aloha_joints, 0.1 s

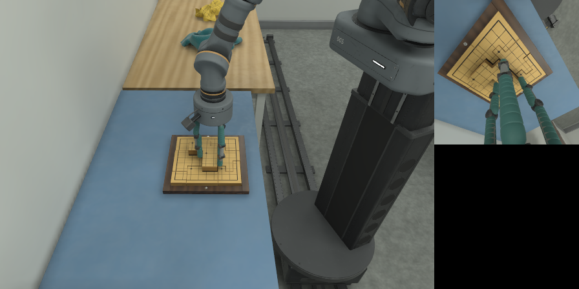R joints -65 96 75 83 -7 26 75, 474 -69 53, 0 0 -100, -93 38 0, 61. Torso joints 882. Base. Camera 713 562 694, -27 -69 -67, -93 37 1
[-1.136, 1.680, 1.303, 1.453, -0.118, 0.446, 1.304, 0.48, 0.882, 0.000, 0.000, 0.000]

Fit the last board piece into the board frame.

[-1.139, 1.685, 1.306, 1.456, -0.117, 0.438, 1.304, 0.42, 0.882, 0.000, 0.000, 0.000]
